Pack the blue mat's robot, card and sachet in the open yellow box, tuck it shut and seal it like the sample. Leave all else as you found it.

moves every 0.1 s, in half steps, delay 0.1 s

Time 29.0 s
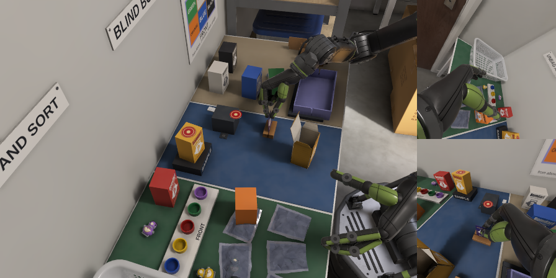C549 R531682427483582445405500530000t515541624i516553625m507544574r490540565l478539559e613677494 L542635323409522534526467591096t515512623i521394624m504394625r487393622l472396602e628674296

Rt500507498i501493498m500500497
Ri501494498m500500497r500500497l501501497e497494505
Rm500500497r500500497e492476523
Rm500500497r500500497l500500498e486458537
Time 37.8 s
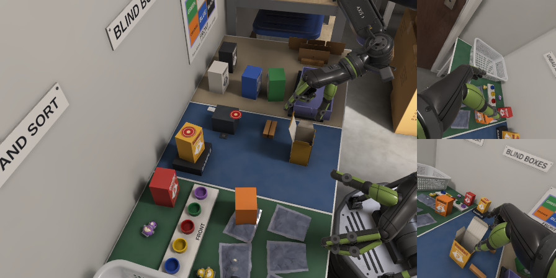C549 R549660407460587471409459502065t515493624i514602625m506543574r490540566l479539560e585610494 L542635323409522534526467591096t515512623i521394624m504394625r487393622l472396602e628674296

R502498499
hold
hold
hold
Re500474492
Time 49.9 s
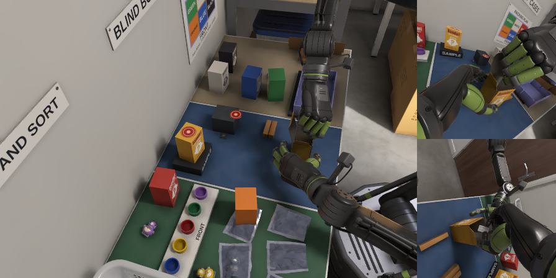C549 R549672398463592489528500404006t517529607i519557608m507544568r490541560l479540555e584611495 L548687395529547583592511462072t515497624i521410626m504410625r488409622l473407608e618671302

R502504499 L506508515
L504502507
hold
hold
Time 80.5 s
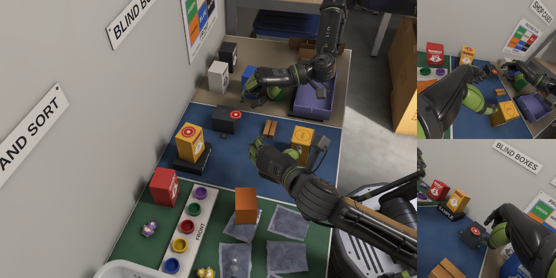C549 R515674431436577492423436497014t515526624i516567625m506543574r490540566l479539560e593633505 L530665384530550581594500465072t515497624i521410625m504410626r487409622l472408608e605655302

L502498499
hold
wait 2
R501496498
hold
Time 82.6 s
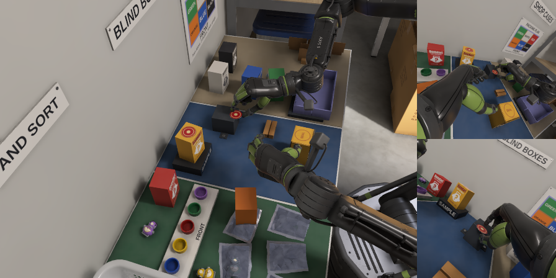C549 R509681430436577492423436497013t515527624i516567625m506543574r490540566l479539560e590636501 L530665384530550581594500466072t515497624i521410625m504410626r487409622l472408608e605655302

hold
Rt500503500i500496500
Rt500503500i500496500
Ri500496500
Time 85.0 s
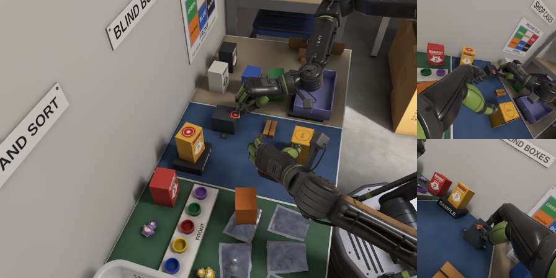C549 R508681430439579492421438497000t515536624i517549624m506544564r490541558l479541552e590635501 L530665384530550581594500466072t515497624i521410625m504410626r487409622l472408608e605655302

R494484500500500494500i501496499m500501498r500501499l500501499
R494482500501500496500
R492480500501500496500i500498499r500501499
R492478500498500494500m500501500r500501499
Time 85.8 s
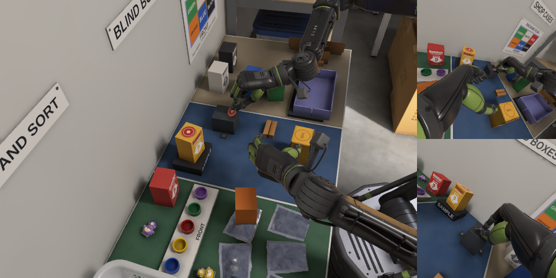C549 R505675430447584492416446496000t515539624i517550625m506545563r490543556l478542551e589630501 L530665384530550581594500466072t515497624i521410625m504410626r487409622l472408608e605655302

R498476501t500503500i500499500m500499503r500499502l501499502e498482501
R502476499501500504500m500499504r500499503
R504480499i500497499l501499502
R504488499499500504500m500500502r500500502l500499502
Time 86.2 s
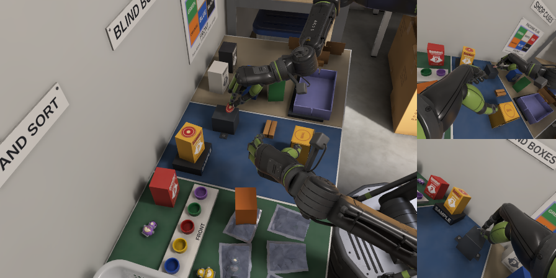C549 R505671430445583492417445496000t515539624i517551625m506544566r490542559l479541553e588627501 L530665384530550581594500466072t515497624i521410625m504410626r487409622l472408608e605655302

hold
R502498499500500500500
hold
hold
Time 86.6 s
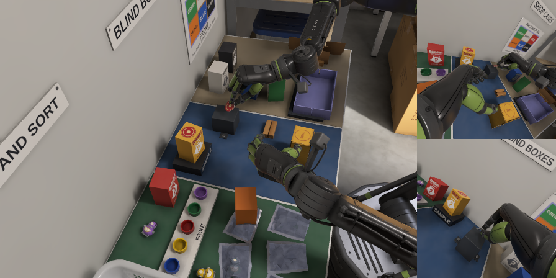C549 R505670430445583492417444496000t515539624i517551625m506544567r490542560l478540554e589627501 L530665384530550581594500466072t515497624i521410625m504410626r487409622l472408608e605655302

R506486498501500502500t500502499i500499499 L503498503
R513472494499500504500t500499500i500499500 L504500507
R523466485498500507500t500498500i500502500 L505500509
R531468479498500509500t500495500i499504500 L506500507
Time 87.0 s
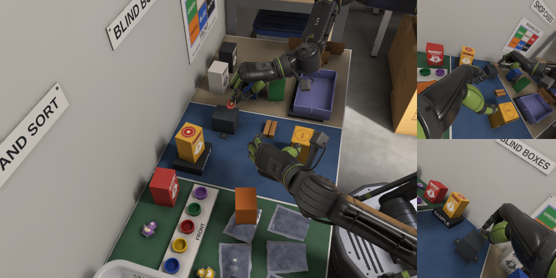C549 R507666429442581491419442497000t515538624i516552626m506544567r490542560l478540555e589626502 L530665385530550581594500466072t515497624i521410625m504410626r487409622l472408608e605655302

R542470474497500511500t500489500i499512499m500500502r500499501l500500501 L506500507
R551474467497500513500t500475499i498521500m500499504r500500502l500499502e497504497 L504500507
R556476463498500515500t501468498i499527499m500499505r500500502l500499504e493506491 L505498509
R558480461496500514500t501472497m500500502r500500502e490510486 L504500507
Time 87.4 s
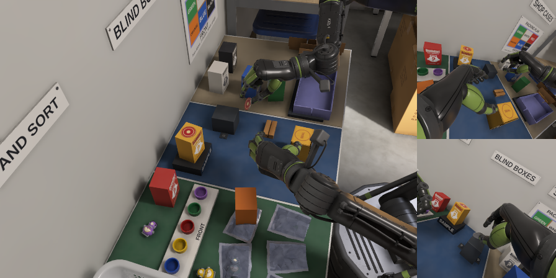C549 R517660422435575490425434498027t515515624i515571626m506543571r490541562l478539557e589627501 L531665387530550581594500466072t515497624i521410625m504410626r487409622l472408608e605655303

R558482461496500514500t500481497i500511500m500500502r500500502l501500502e486512481 L506500507
R556486463497500513500t500491499m500500502r500500502l501500501e485514477 L506500507
R558486461497498513500t501498500r500500502e484516471 L504498507
R558486461497498513500t502504501l500500501e481514470 L504500507
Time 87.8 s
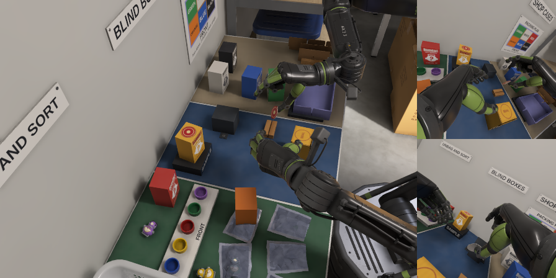C549 R530656414427567487432427500051t516497622i515581626m506543574r490541564l479539559e586630496 L531666388530550581594500466072t515497624i521410625m504410626r487409622l472408608e605656303

R558488461498500515500t501507501r500499501 L504500505
R558488461496500516500t500508501r500499501 L504498505
R554494464496500514500t500507500 L504498505
R551500467497500513500t499505500e483524453 L504500505
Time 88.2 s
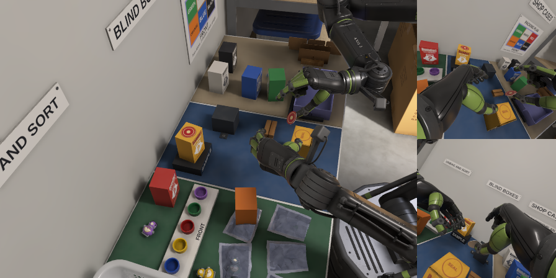C549 R542654406420559485441420502042t517506623i515581626m506543574r490540566l479539560e581636487 L532666389530550581594500466072t515497624i521410625m504410626r487409622l472408608e604656303

R544504471499500511500t499504500 L504500505
R535508478498500509500t499503500e495534468 L504500505
R521514488498500507500t500503500e504538484 L504500507
R511514495499500504500t500503500e507530494 L504498507
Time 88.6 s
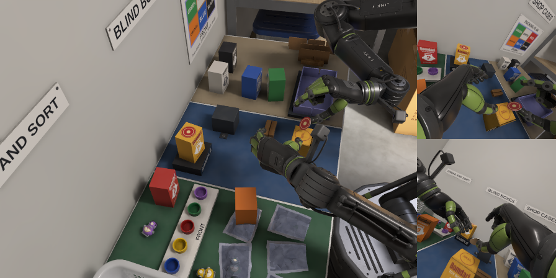C549 R549656401416553484446416503037t516510623i515581626m506543574r490540566l479539560e580642480 L532667390530550581594500466072t515497624i521410625m504410626r487409622l472408608e604656304

R504510499t499502501
R502502499t499502501 L502498501
hold
hold
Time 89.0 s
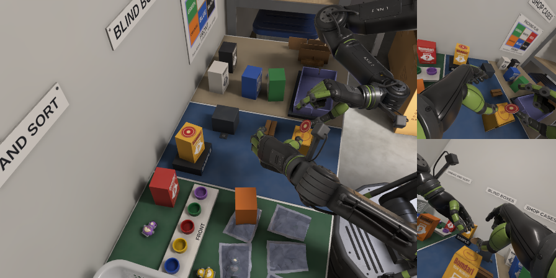C549 R549657400416552484447415503035t515513624i515581626m506543574r490540566l479539560e580644480 L532667391530550581594500466072t515497624i521410625m504410626r487409622l472408608e604656304

hold
Rt500499500
R502500501499498502500
R502502501498494507500t500498500e509508516 L503500503
R503506503497488511500e518516528 L504502505
R504508505497482518500 L502502508
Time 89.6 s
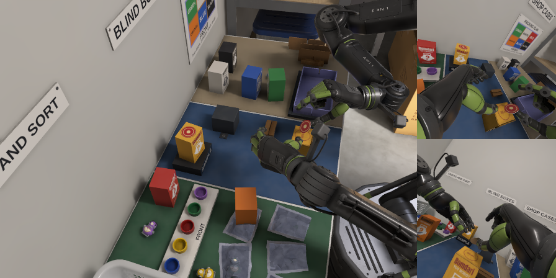C549 R549658400415549481450414502036t515512624i515581626m506543574r490540566l479539560e582646483 L532667391530550581594500466072t515497624i521410625m504410626r487409622l472408608e604657304

R504512505495482520500 L502502508
R503514503496486516500 L504502505
R502516501498492509500t500499501 L503502503
R502514499 L503500503
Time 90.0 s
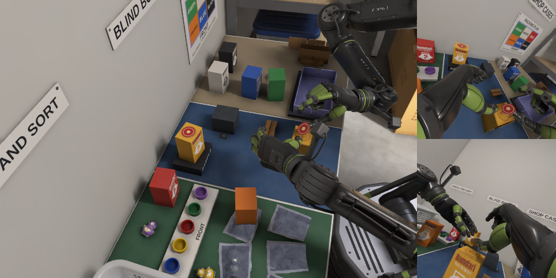C549 R550661401412538470461408500036t515511624i515582626m506543574r490540566l479539560e585647488 L532668393530550581594500466072t515497624i521410625m504410626r487409622l472408608e604657305

R504512499 L501500504
R504510501 L504500505
R502508501 L503500503
R502504501 L503500503
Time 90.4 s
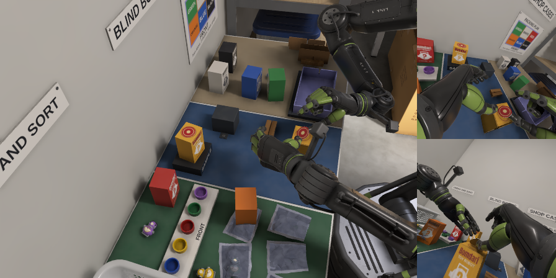C549 R550663401412537469461408500037t515510625i515582626m506543574r490540566l479539560e586649488 L532669393530550581594500466072t515497624i521410625m504410626r487409622l472408608e604657305

R504502499 L501500504
hold
hold
Rt501500499
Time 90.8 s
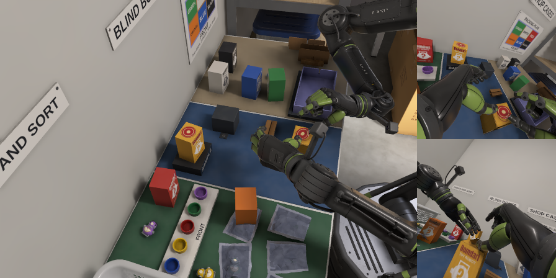C549 R550664401412537469461408500037t515510625i515582626m506543574r490540566l479539560e586649488 L532669394530550581594500466072t515497624i521410625m504410626r487409622l472408608e604658306

hold
R502498501 L505500505
R501498502t500499500 L509502518
R501498502 L513506530
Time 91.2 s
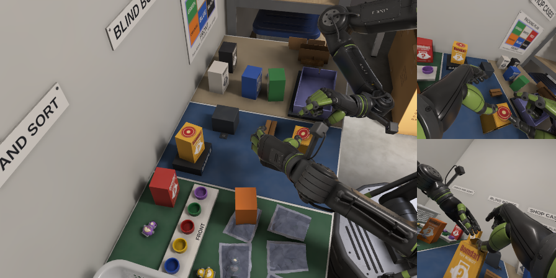C549 R550664401412537469461408500037t516510624i515582626m506543574r490540566l479539560e586649488 L533669395530550581594500466072t515497624i521410625m504410626r487409622l472408608e604658306

R501498504 L514510535
L514512529
R500498500 L509512516
L503514503
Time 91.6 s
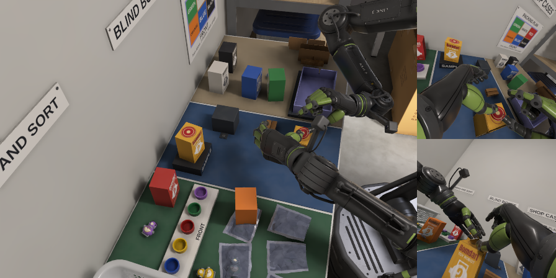C549 R550664401412537469461408500038t516509624i515582626m506543574r490540566l479539560e586649489 L535671401530550581594500466072t515497624i521410625m504410626r487409622l472408608e604659308

R499498498t500501500 L502512499
L502508499
L502506499
L502504499
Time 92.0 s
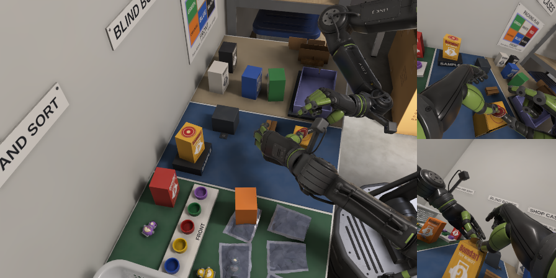C549 R549664401412537469461408500038t515510624i515581626m506543574r490540566l479539560e586649489 L535674402530550581594500466072t516497624i521410625m504410626r487409622l472408608e604661309

Rt500501501
Lt497500500
hold
R500498500t501500500 Lt496500500
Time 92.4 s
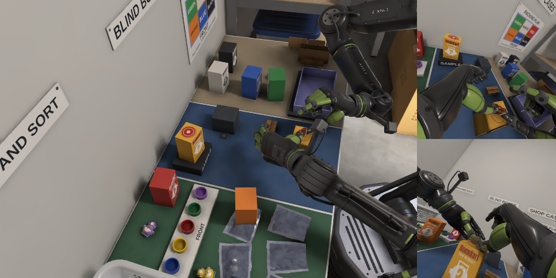C549 R550664401412537469461408500037t515511625i515582626m506543574r490540566l479539560e586649489 L535675402530550581594500466072t517497625i521410625m504410626r487409622l472408608e604661309

hold
Lt495500500
R502498499
R507498502
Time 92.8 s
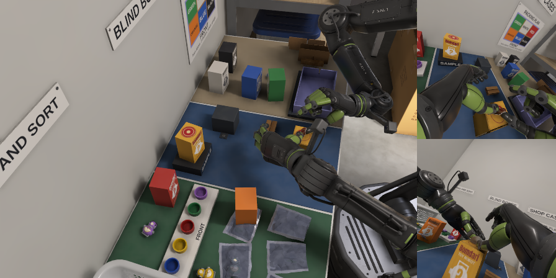C549 R549664401412537469461408500037t515511625i515582626m506543574r490540566l479539560e586649489 L535675402530550581594500466072t517497625i521410625m504410626r487409622l472408608e604661309

R511498503 L502500501t494499499
R516496506
R521496507 L502500499
R521496507
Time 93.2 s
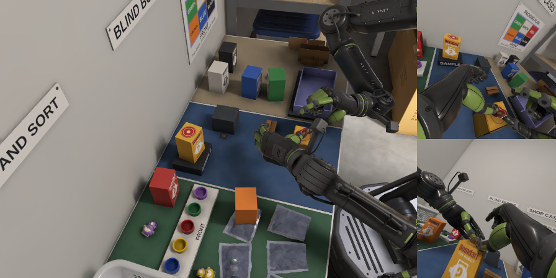C549 R552664402412537469461408500038t516510625i515582626m506543574r490540566l479539560e587650490 L535675402530550581594500466072t516497624i521410625m504410626r487409622l472408608e604661309

R520496505t500501499 Lt494499500
R516498504t500500499
R514498504
hold
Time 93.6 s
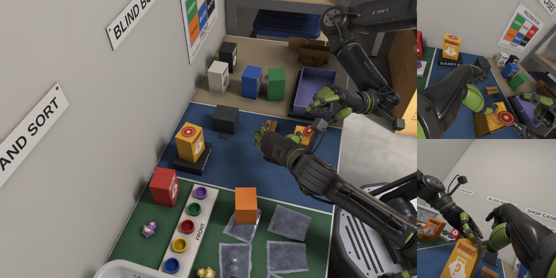C549 R555664403412537469461408500037t516510624i515582626m506543574r490540566l479539560e588651490 L535674402530550581594500466072t515496624i521410625m504410626r487409622l472408608e604661309

hold
hold
L502496499
Rt499500501 L501492498
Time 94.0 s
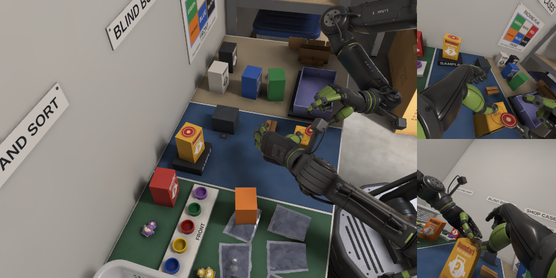C549 R556664404412537469461408500037t516510624i515582626m506543574r490540566l479539560e588651491 L535674402530550581594500466072t515497624i521410625m504410626r487409622l472408608e604661309

R501494498 L501484496
R499490496 L500478494
R493486496 L498478486t501500500
R488486495 L498484478t504501500
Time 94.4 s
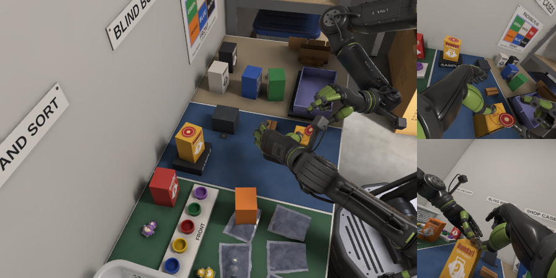C549 R555663403412537469461408500037t515510625i515581626m506543574r490540566l479539560e588650490 L535671401530550581594500466071t510496624i521410625m504410626r487409622l472408608e604659308

R484490494e491486496 L495486476500502500500
R481496493 L494488479
R486504494 L495492483t501500500e498492494
R493508496 L499494488e498492494
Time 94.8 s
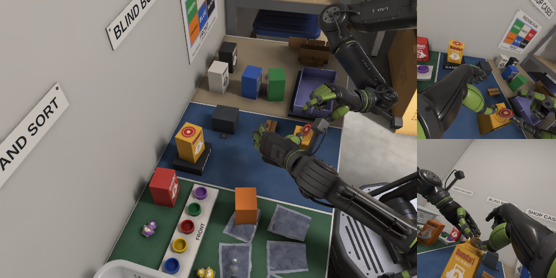C549 R551662402412537469461408500037t515510625i515582626m506543574r490540566l479539560e586649489 L533669396530550581594500465072t514497624i521410625m504410626r487409622l472408608e604658306

R499510498
R504508501
R504506501t501500499
R504504501
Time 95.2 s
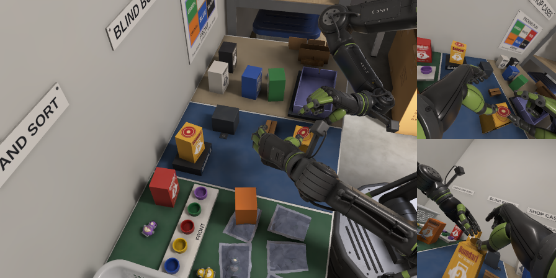C549 R551664401412537469461408500037t515510625i515582626m506543574r490540566l479539560e587650489 L533669395530550581594500465072t514497624i521410625m504410626r487409622l472408608e604657305

hold
hold
hold
R498498501 L508500512
